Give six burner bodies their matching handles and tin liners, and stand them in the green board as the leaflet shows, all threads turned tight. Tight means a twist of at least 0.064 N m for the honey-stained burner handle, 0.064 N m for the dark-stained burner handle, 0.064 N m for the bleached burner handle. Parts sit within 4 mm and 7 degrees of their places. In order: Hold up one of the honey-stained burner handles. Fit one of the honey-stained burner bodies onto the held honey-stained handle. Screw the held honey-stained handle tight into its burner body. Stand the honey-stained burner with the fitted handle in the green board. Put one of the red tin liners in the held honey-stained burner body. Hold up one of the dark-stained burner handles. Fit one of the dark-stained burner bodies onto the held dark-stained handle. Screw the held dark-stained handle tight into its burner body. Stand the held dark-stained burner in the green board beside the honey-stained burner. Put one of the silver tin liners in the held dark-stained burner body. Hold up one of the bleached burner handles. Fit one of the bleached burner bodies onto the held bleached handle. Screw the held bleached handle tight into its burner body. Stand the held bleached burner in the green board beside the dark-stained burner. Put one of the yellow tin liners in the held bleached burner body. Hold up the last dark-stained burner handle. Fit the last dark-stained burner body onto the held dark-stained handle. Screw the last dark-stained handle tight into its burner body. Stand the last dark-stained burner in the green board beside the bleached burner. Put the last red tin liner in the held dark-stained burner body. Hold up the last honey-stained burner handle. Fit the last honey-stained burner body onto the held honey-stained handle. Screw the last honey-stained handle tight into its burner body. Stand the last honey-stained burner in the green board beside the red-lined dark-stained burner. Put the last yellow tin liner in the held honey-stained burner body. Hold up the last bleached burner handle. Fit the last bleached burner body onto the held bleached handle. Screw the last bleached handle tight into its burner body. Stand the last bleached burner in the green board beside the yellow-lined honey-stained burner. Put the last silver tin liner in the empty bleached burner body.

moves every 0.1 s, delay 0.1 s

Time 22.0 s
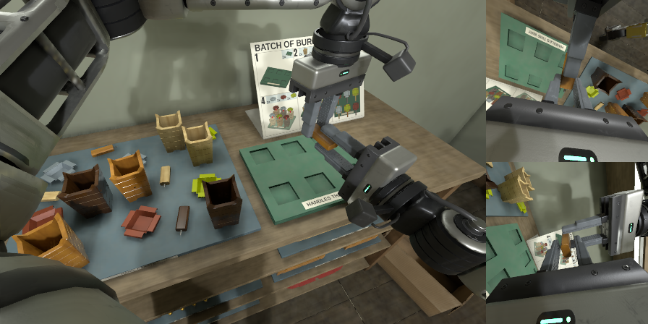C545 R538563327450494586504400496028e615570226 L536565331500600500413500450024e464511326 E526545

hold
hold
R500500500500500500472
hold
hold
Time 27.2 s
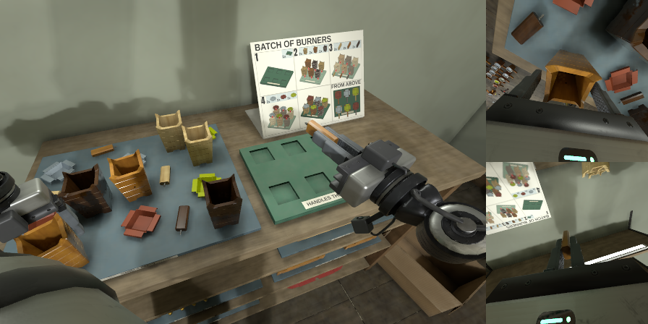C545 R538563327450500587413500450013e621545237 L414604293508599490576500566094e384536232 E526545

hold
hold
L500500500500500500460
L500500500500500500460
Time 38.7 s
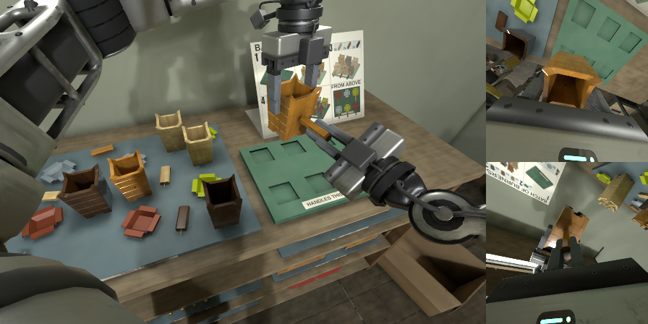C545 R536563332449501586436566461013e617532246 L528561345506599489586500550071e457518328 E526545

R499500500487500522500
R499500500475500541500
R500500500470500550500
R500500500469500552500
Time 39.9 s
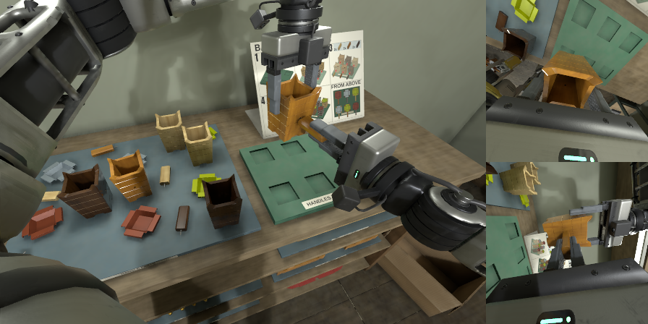C545 R536563332449501586498400500013e616563235 L527561345506599489586501550071e457518328 E526545

R499500500469500551500
R499500500469500551500
R499500500469500551500
R499500500469500552500e489517496
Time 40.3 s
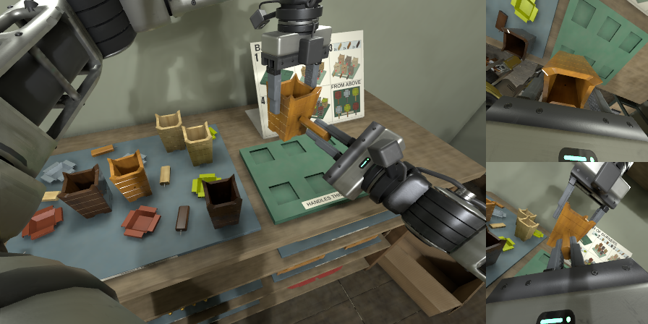C545 R536563332449501586566436540013e612573232 L528560345506599488586501550071e457518328 E526545

R499500500469500552500
R499500500469500551500
R499500500469500551500
R499500500469500551500
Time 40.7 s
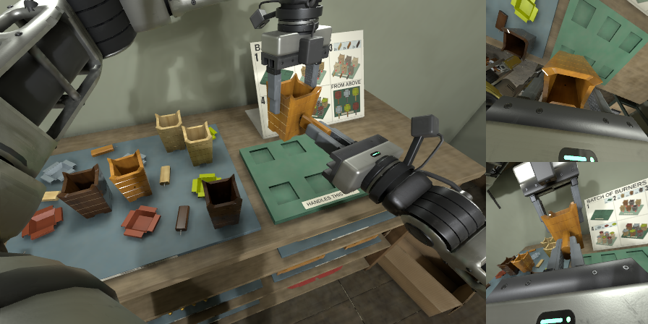C545 R536563332449501586584520550013e606581229 L528560345506599488586501550071e457518328 E526545

R499500500469500551500
R499500500469500552500
R499500500469500552500
R499500500469500551500e467520497
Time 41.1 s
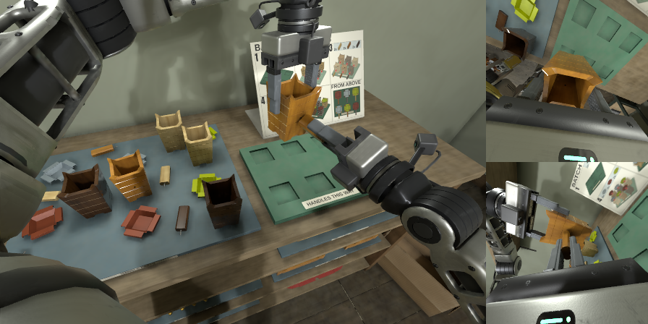C545 R536563332449501586530594517013e591594226 L528560345506599488586501551071e457518328 E526545

R499500500469500551500
R499500500470500552500
R499500500470500552500
R499500500472500548500
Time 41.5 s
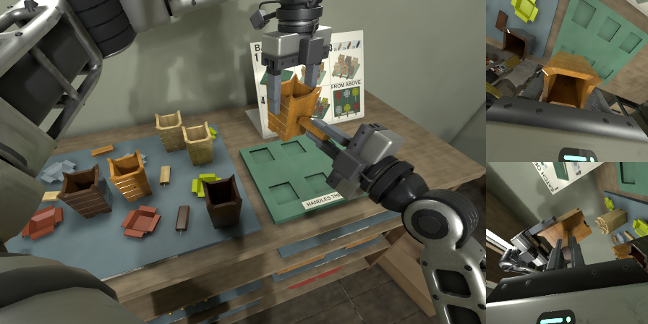C545 R536563332449501586465591478013e578600225 L528561345506599489586501551071e457518328 E526545

R499500500482500530500
R499500500493499511500
R500500500499499502500
hold
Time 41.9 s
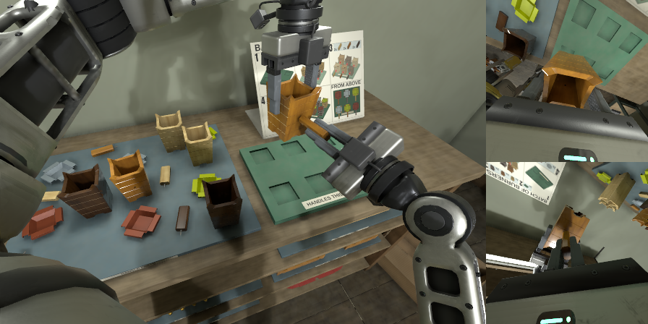C545 R536563332449501586435565461013e566603226 L527561345506599489586501551071e457518328 E526545

R499500500500499499521
hold
R500500500500500500500
hold
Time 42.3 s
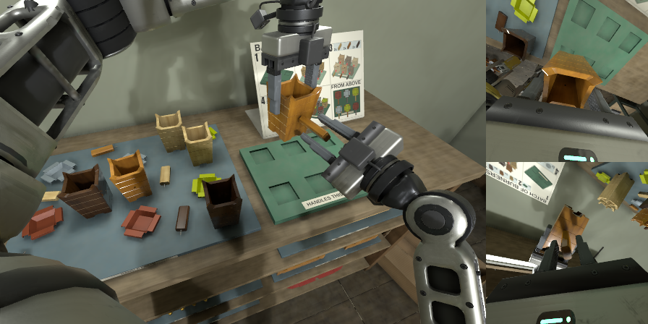C545 R535563332449502586436565460034e566603226 L528561345506599489586500550071e457518328 E526545

R501500500503500497500
R500500500513499479500
R500500500524499459500e539491499
R500500500530499450500
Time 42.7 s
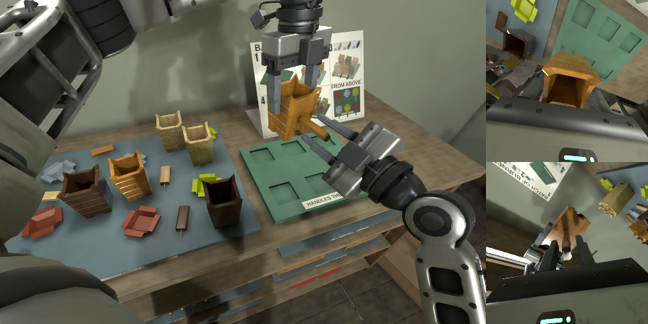C545 R535563332448501586451582469034e570603225 L528561345506599489586500550071e457518328 E526545

R500500499531499448500
R500500499531499448500
R500500500532499448500
R501500500531499449500e537475505
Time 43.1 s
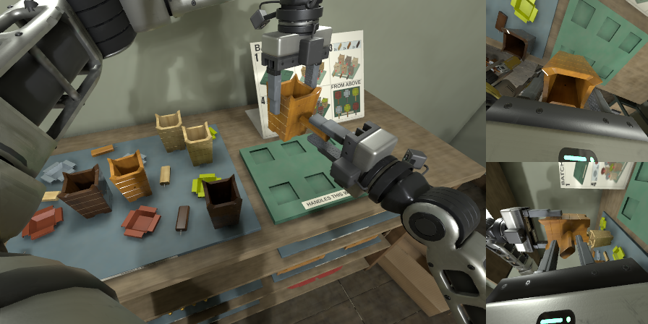C545 R535563332449501586525596513034e588596226 L528561345506599489586500550071e457518328 E526545

R501500500531499449500
R500500499531499449500
R500500499531500449500
R500500500531500449500
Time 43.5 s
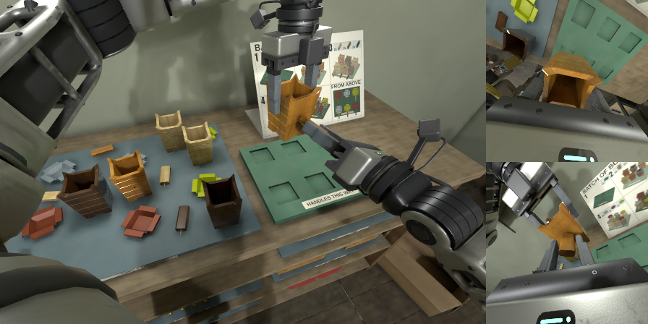C545 R535563332449501586579538547034e602586228 L528561345506599489586500550071e457518328 E526545

R500500500531499448500
R500500500531499448500
R500500500530500449500
R500500500530500449500
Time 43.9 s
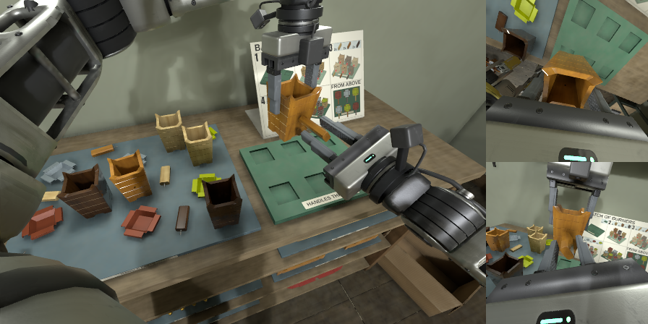C545 R535563332448500586575451545034e609576230 L528561345506599489586500550071e457518328 E526545

R500500500531499449500
R500500500531499448500
R500500500531500448500
R500500500531500449500e509476508
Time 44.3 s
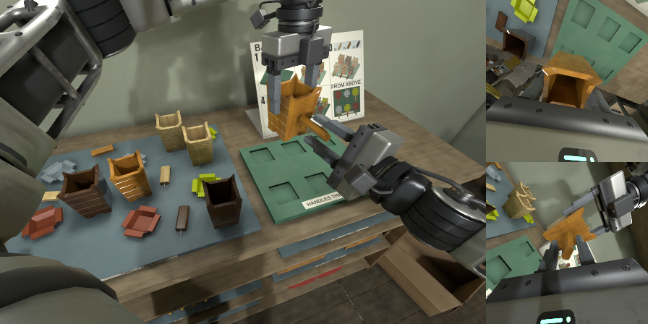C545 R535563332449501586504400503034e615566234 L528561345506599489586500550071e457518328 E526545

R500500500531499449500
R500500500531499449500
R500500500531500449500
R500500500531500449500
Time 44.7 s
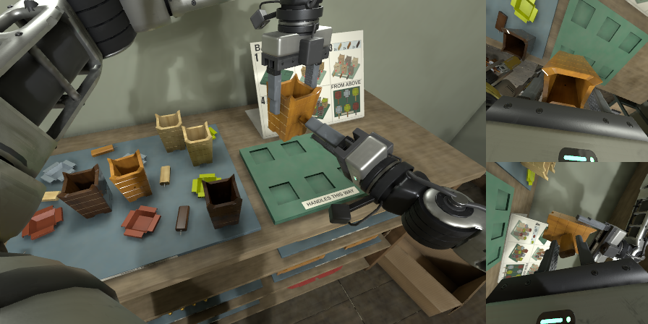C545 R535563332448500586443425466034e617558237 L528561345506599489586500550071e457518328 E526545

R500500500531500448500
R500500500530500448500
R500500500530499449500
R499500500531499449500e497468513
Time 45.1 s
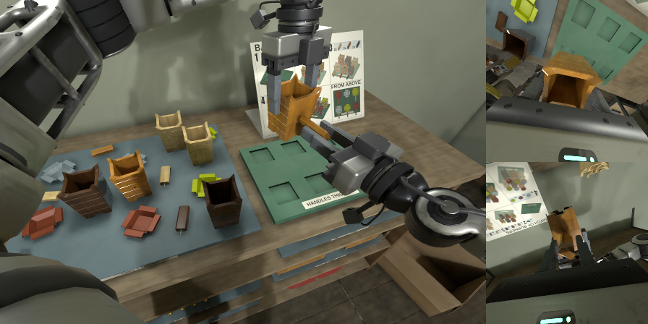C545 R535563332449501586414505449034e619546241 L528561345506599489586500550071e457518328 E526545

R500500500529500452466
R500499500518500469500
R500500500
hold
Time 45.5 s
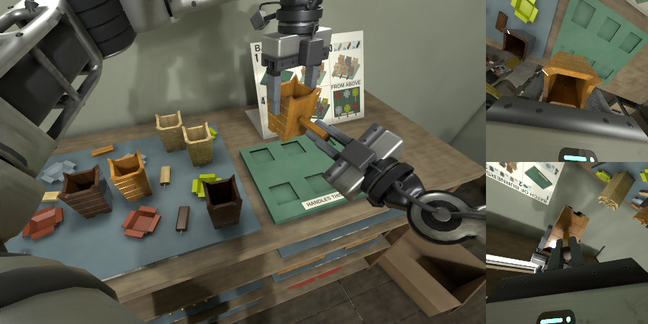C545 R536563332449501586435565461013e617534246 L528561345506599489586500550071e457518328 E526545

R499500500498500504500
R499500500487500522500
R499500500475500541500
R500500500470500550500
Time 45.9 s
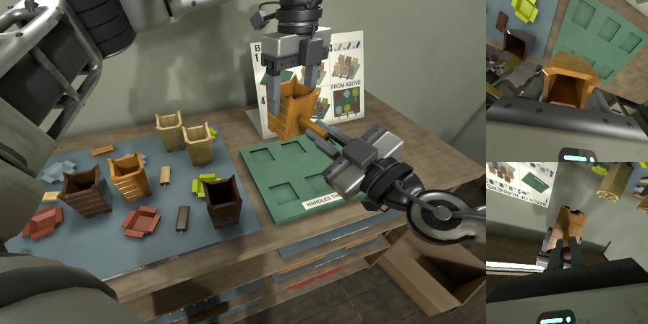C545 R535563332449500586423544454013e618537245 L527561345506599489586501550071e457518328 E526545

R500501500469500552500e502528489
R499501500469500552500
R499500500468500551500
R499500499468499551500
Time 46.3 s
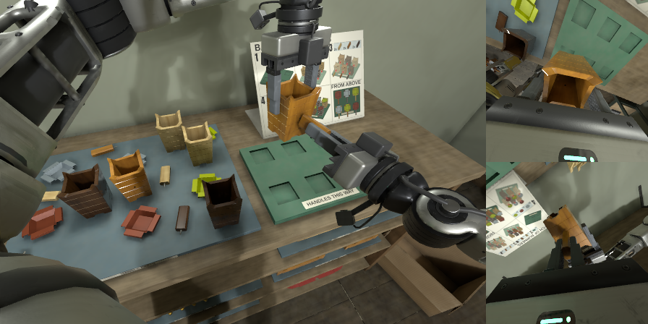C545 R535563332449500586422458454013e618549240 L527561345506599489586501550071e457518328 E526545

R499500499469499552500
R499501500469500552500
R499500500469500551500
R499500500469499551500
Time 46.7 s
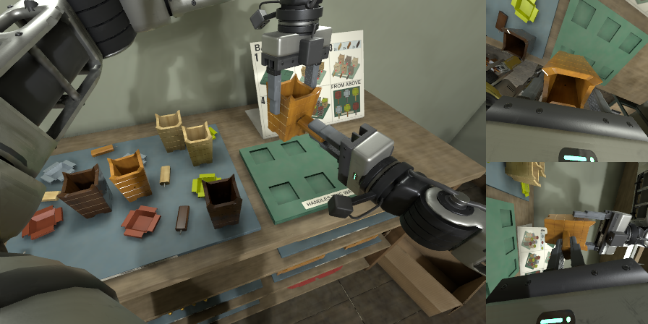C545 R536563332449500586480403489013e616561236 L527561345506599489586501551071e457518328 E526545

R499500500469499552500
R499500500469499552500
R499500500469500551500
R499500500469500551500
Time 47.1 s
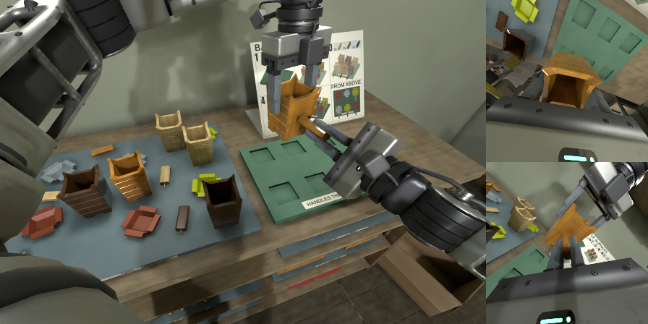C545 R536563332449501586553421532013e613570233 L527561345506599489586501551071e457518328 E526545

R499500500470500551500
R499500500470500552500
R499500500469499552500
R499500500469499552500e486517495
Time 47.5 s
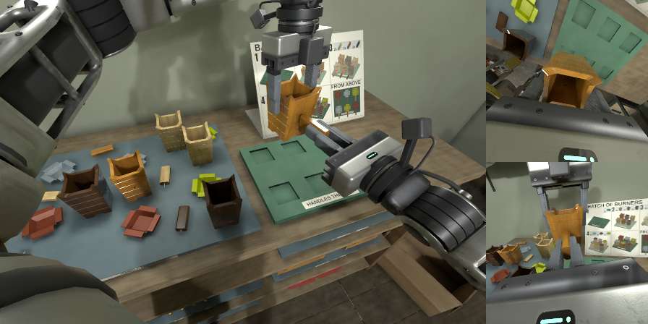C545 R535563332449501586586499551013e607580230 L527561345506599489586501550071e457518328 E526545

R499500500469500551500
R499500500470500551500
R499500500470500551500
R499500500469500552500
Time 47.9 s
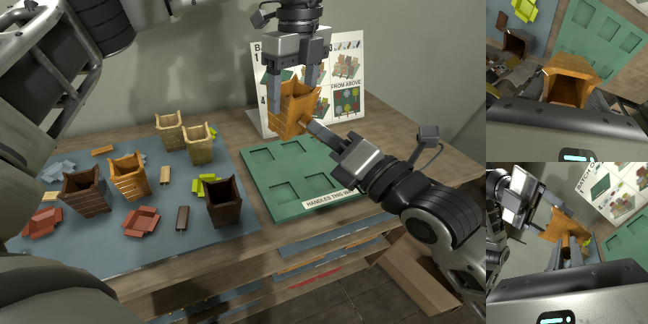C545 R535563332449501586547584527013e595592227 L527561345506599489586501550071e457518328 E526545

R499500500469500552500e467521496
R499500500469500552500
R499500500470500551500
R499500500470500551500
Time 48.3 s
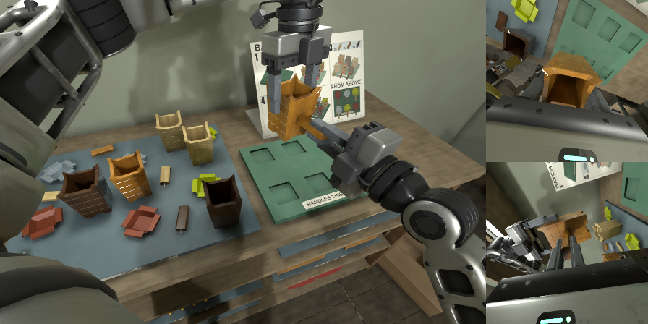C545 R536563332449501586482598488013e583598226 L528560345506599489586501550071e457518328 E526545

R499500500472500548500
R499500500482499531500
hold
R499500500499499502500
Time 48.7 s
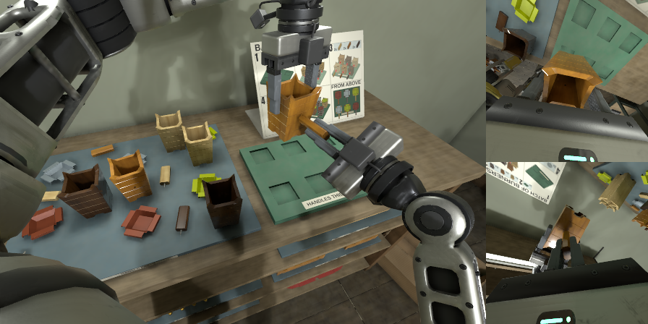C545 R536563332449501586435565461013e567603226 L528560345506599489586501551071e457518328 E526545

hold
hold
R499500499500499499521
hold
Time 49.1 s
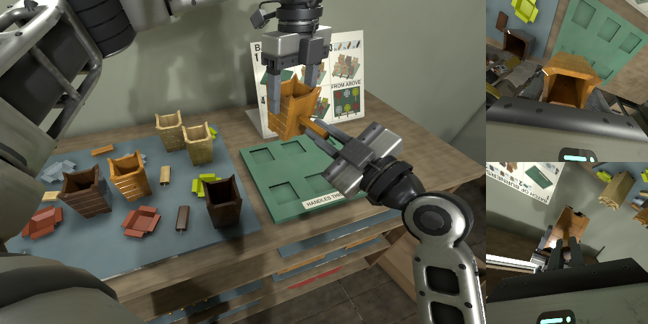C545 R535563332449501586434564461013e566603226 L527561345506599489586501550071e457518328 E526545

hold
hold
R501500501502500497500
R500500501513500479500
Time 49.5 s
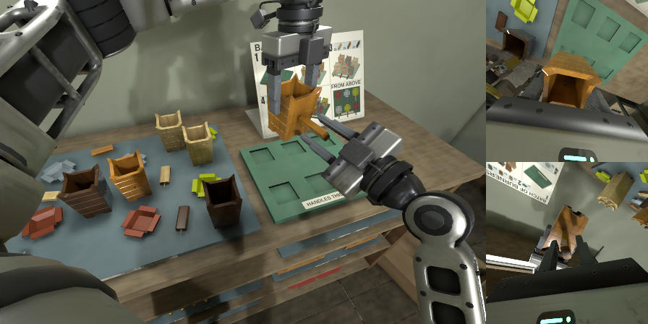C545 R535563332448501586435565460034e567603226 L528561345506599489586500550071e457518328 E526545

R500500500525500459500
R500500499531499450500e547486500
R500500500531499448500
R500500500531500448500
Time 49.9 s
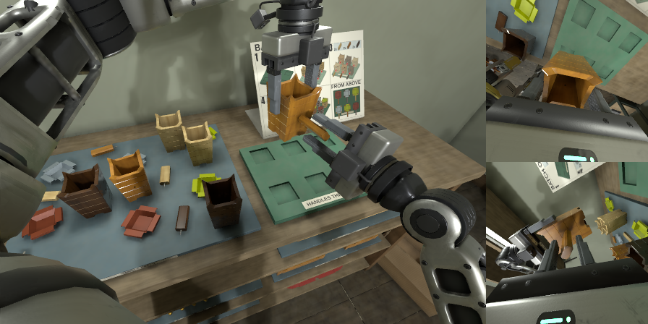C545 R535563332448501586495600496034e584598226 L528560345506599489586500550071e457518328 E526545

R500500500531499448500
R500500499531499448500
R500500500531499449500
R499500500531499449500
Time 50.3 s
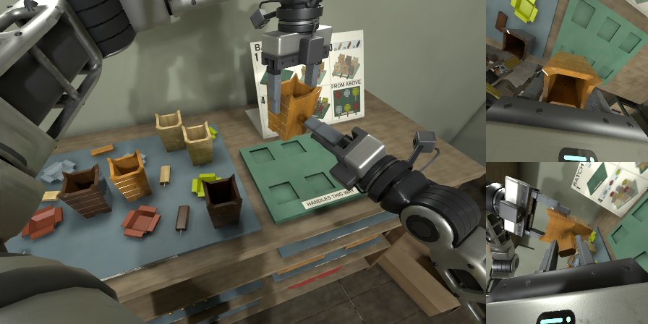C545 R535563332448501586564567538034e598588228 L528560345506599489586500550071e457518328 E526545

R500500500531499448500
R500500500531499448500
R500499500531499449500
R500500500531500449500
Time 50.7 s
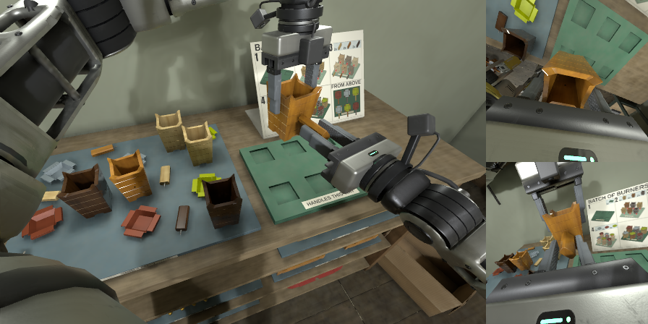C545 R535563332448501585585494552034e606581230 L528560345506599489586500550071e457518328 E526545

R500500499531500449500
R500500499531499449500
R500500500531499448500e513475507
R500500501531500448500
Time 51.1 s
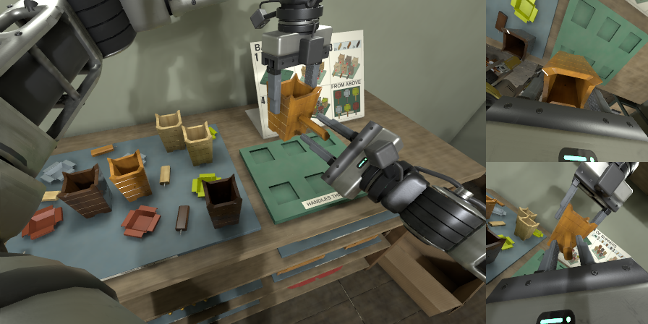C545 R535563332448501585549418530034e611572232 L528560345506599489586500550071e457518328 E526545

R500500500531500449500
R500500500531499449500
R500500500531499449500
R500500500531500449500
